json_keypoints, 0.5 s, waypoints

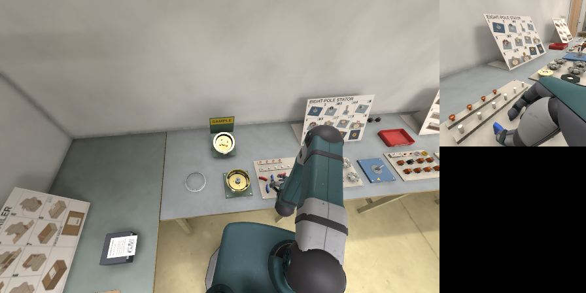R 488 -10 859, 55 45 -70, 67 -74 5, 15, tips 15 26 125, 15 68 125, 6 44 74. Base. Head 14 55. Camera 10 191 1758, 56 14 -82, 24 -97 0
{"arm": {"points": [422.3, -63.2, 944.0, 476.9, 3.3, 858.5, 499.9, -22.4, 860.2], "thumb": [15.0, 26.2, 124.6], "index": [15.0, 67.8, 125.4], "middle": [6.4, 43.7, 74.2]}, "base": [0.0, 0.0, 0.000], "head": [0.244, 0.959]}

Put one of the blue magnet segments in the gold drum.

{"arm": {"points": [430.9, -57.1, 929.9, 484.3, 10.2, 844.4, 507.7, -15.1, 846.1], "thumb": [14.7, 25.6, 124.9], "index": [14.6, 67.7, 125.4], "middle": [6.4, 43.5, 73.9]}}
